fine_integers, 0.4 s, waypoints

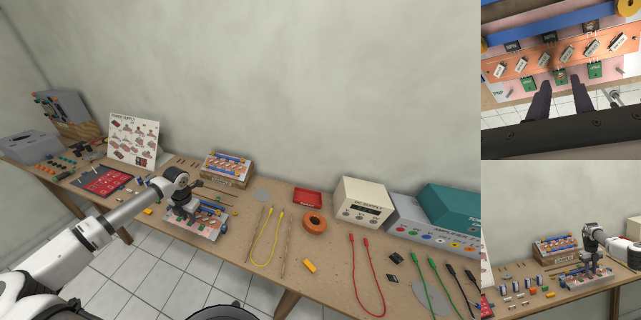R 679 81 60, 0 0 -100, -60 -80 0, 30. Base. Camera 255 -22 636, 78 -21 -59, -25 -97 0
67894,8140,5995,-29797,9868,-3,2983,0,0,0

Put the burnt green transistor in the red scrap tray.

67884,8132,4125,-29803,9854,-6,2983,4,8,1
